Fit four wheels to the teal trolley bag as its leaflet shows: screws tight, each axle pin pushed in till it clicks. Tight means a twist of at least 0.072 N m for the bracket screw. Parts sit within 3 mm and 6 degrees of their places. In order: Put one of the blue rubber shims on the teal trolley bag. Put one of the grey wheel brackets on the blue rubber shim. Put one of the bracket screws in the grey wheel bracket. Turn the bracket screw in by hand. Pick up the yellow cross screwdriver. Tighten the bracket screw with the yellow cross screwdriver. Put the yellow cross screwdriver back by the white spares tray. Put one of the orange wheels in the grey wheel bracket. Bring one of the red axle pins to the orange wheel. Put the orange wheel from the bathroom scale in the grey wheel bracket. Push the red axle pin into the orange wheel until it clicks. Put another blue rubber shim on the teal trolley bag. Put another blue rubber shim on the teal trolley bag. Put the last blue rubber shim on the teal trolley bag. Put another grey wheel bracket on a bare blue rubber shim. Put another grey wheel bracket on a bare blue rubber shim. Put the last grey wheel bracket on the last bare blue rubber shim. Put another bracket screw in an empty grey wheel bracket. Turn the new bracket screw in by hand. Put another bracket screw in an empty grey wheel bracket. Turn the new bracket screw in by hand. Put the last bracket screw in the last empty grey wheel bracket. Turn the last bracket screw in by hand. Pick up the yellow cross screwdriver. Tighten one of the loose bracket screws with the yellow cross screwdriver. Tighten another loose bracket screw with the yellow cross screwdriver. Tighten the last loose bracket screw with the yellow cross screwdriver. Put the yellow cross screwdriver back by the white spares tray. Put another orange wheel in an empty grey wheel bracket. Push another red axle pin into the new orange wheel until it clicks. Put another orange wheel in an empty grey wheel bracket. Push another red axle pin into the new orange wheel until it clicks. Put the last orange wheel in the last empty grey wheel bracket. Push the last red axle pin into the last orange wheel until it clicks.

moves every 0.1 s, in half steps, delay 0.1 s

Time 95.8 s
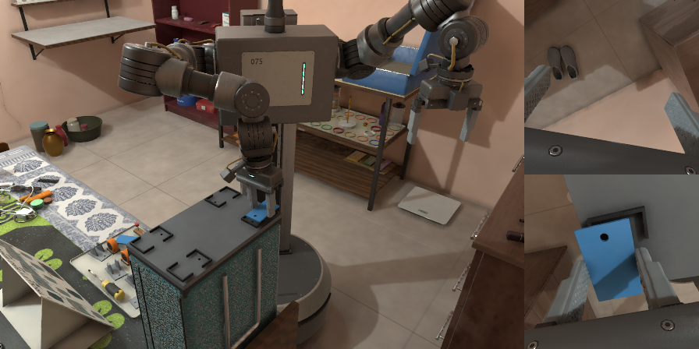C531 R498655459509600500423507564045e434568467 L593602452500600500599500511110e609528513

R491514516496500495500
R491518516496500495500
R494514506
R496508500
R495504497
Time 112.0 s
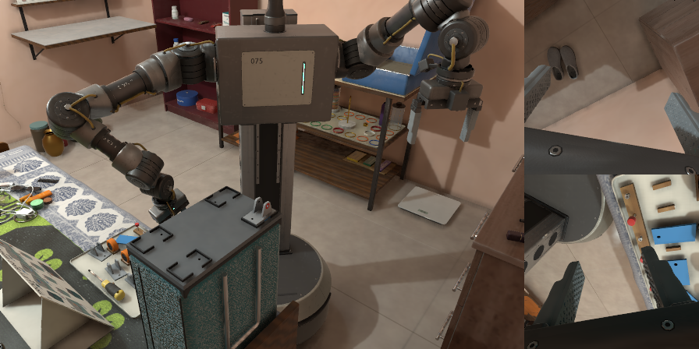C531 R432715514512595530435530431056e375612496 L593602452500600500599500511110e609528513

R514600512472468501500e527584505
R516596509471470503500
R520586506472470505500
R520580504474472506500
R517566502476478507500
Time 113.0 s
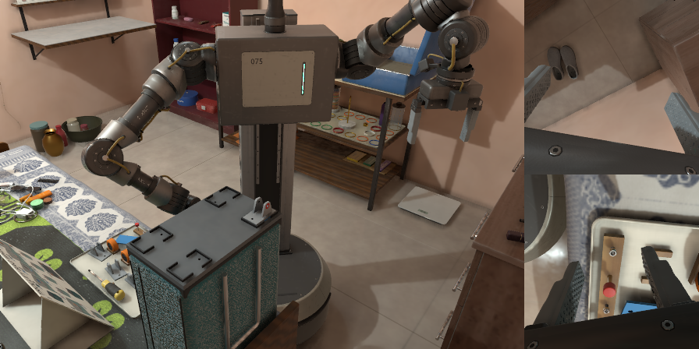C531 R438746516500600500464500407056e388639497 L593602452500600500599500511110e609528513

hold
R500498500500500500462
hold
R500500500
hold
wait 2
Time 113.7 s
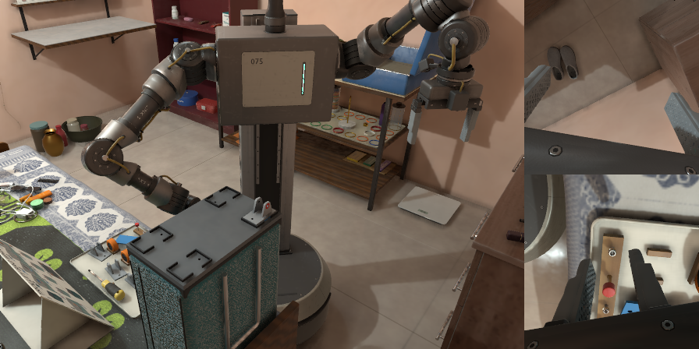C531 R438746516500600500464500407018e388639497 L593602452500600500599500511110e609528513

hold
hold
R497508501
R494524503
R493536505e495524522
R494538503e496528525
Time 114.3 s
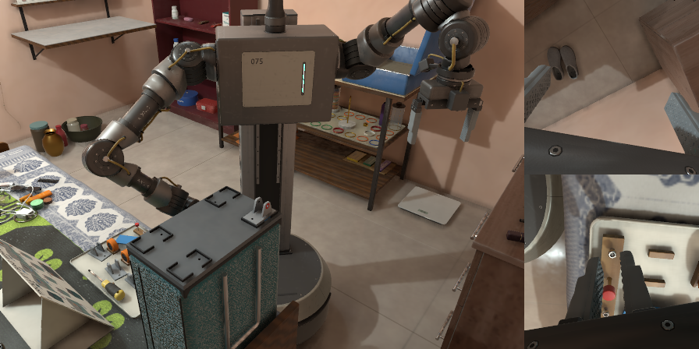C531 R437751517500600500464500407018e388641499 L593602452500600500599500511110e609528513

R497532501e499522518
R500522500
R501514498
hold
hold
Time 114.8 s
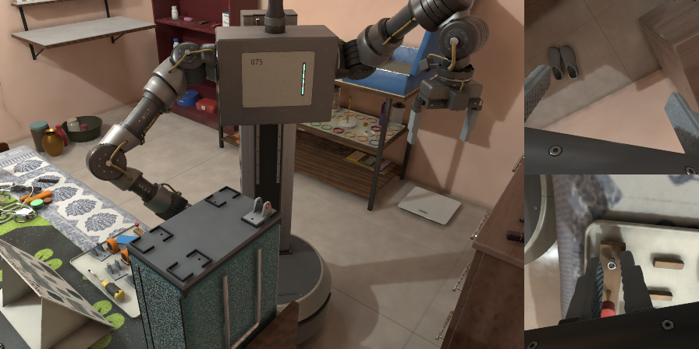C531 R437756517500600500464500407018e388645502 L593602452500600500599500511110e609528513

hold
R500500500500500500482
hold
hold
hold
R500486500
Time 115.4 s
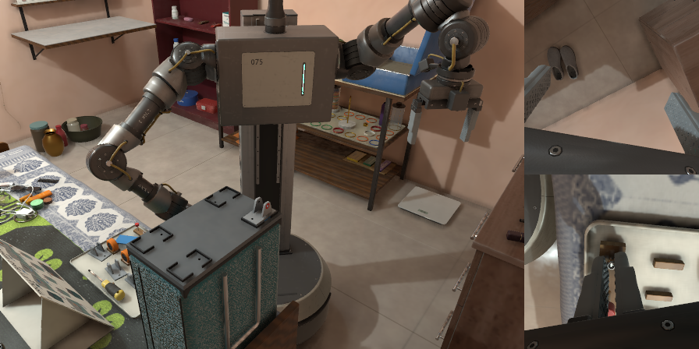C531 R437756517500600500464500407008e388645502 L593602452500600500599500511110e609528513

R500464500
R500442500505496498500
R501428503514488496500
R499418502520478493500
R495406497525474488500
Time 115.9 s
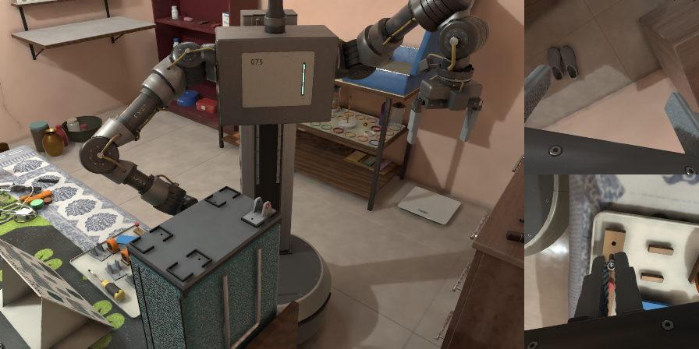C531 R437739517504600509474510404008e384635499 L593602452500600500599500511110e609528513

R492394494525470486500
R488388489524470485500e471410482
R488386484521468486500
R486384479519468485500
R486386475517468486500
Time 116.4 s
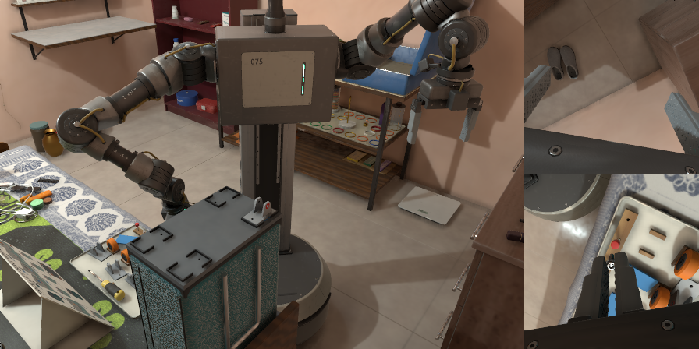C531 R434711513511595528502528404008e375614496 L593602452500600500599500511110e609528513

R488386468513468484500
R489388465510468485500
R492390460509468484500e487426502
R498390453506468485500e496428495
R504392450503470486500e504430493
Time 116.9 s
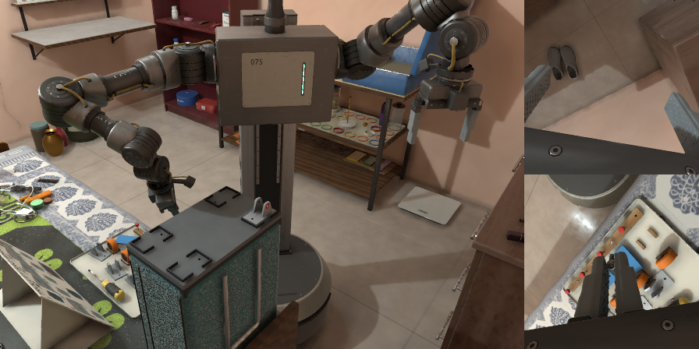C531 R432686504514592537529532410008e370595497 L593602452500600500599500511110e609528513

R511394445499470488500e515432485
R519400440497470489500e526424477
R530408436495468488500e538416471
R540410430492468489500e550414466
R552422428489470492500e559426461
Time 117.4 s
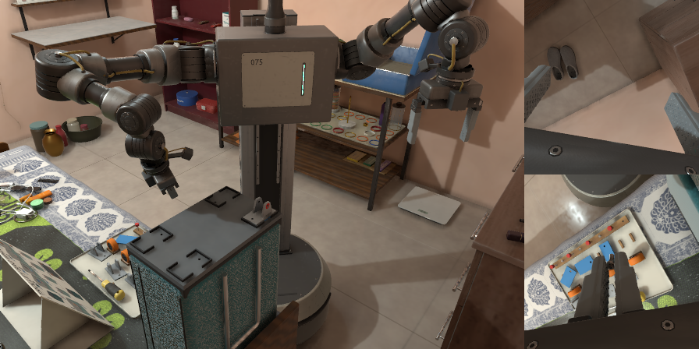C531 R438659487513592537557523422008e377575492 L593602452500600500599500511110e609528513

R566432429486470492500
R579446429483468493500
R587458431482468495500
R594472435479470498500
R601482439476470498500
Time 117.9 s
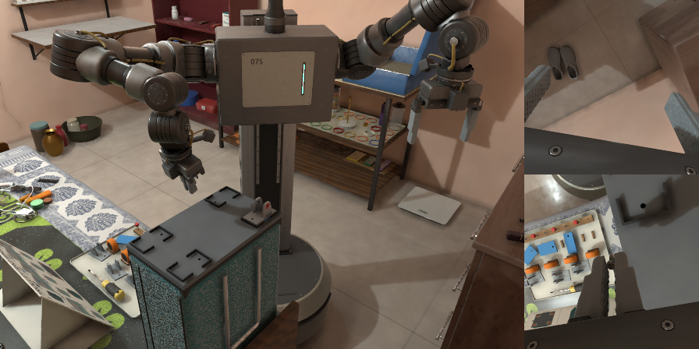C531 R459648470508597525578510438008e398563480 L593602451500600500599500511110e609528513

R602492446474468502500
R600502449473468504500e609476466
R597508455472470505500e610480473
R592514461472474505500e604488479
R581518468477478506500
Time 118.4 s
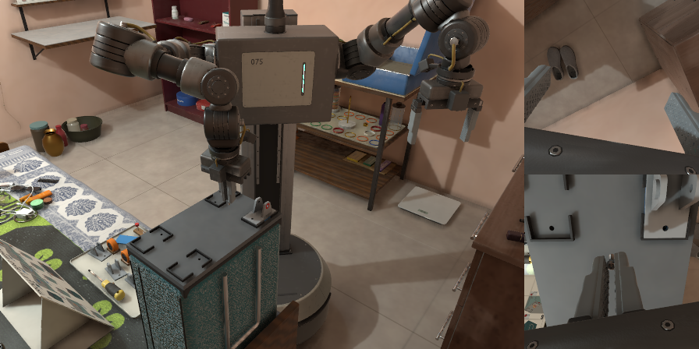C531 R482649459501600506590502457008e426558472 L593602452500600500599500511110e609528513

R565520476486486504500
R544518485493494501500
R522510493
hold
hold
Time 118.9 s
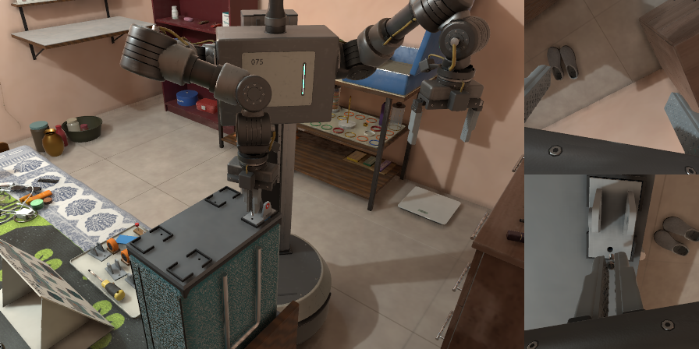C531 R492652455499600499593501463008e437560470 L593602451500600500599500511110e609528513

hold
R501508503
R502516505
R500518504
R499516502501500498500
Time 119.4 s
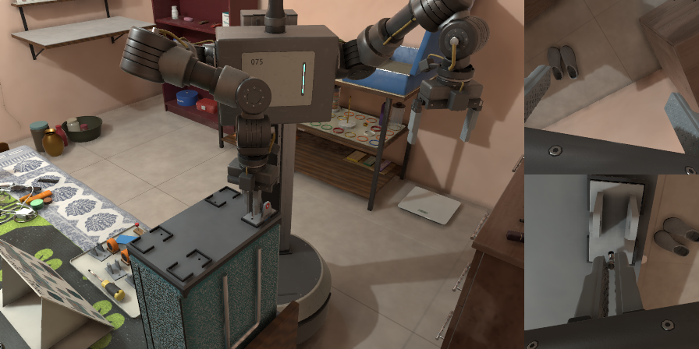C531 R492655456499600499593501463008e437561469 L593602451500600500599500511110e609528513

R499516502
R500518500
R500512500
R500506500
hold
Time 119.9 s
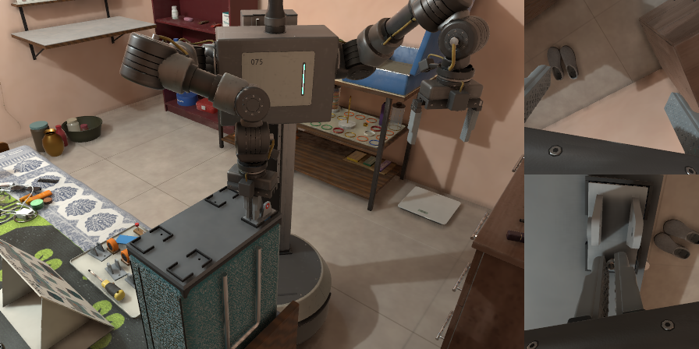C531 R492658456500600500593500463008e437564468 L593602451500600500599500511110e609528513

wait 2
R500500500
R500502500
hold
R500502500500508500500
R499500502500544500500
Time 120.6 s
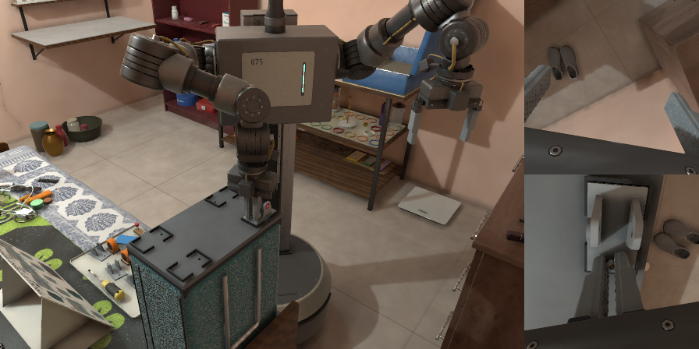C531 R492658456500600499592500461008e437564468 L593602452500600500599500511110e609528513

R499500502500586500500
R499500502500608500500e499510497
R499500502500614500500e502494501
R499500502500614500500
R499498502500614500500
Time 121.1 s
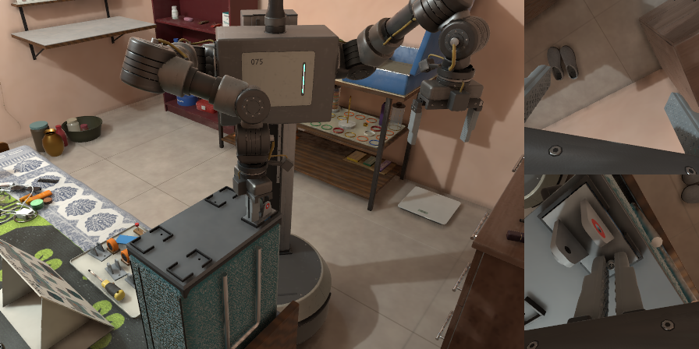C531 R492658456500600500520500402008e436566468 L593602451500600500599500511110e609528513

R499498502500614500500e502498501
R499498502500614500500e501490503
R498498504498614499500
R498498504500616500500e504494502
R498498504500614500500
